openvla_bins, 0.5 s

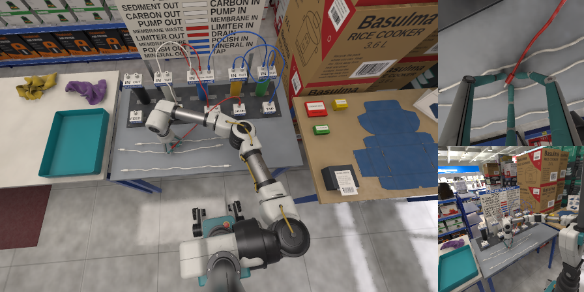R -259 5 1034, 0 36 93, 69 68 -26, 26, tips 0 -19 200, 17 9 199, -16 10 199. Base. Camera 1739, 0 -36 -93

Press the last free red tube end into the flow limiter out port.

128 128 128 128 128 128 26 128 132 128 125 127 128 130 126 128 128 128 128
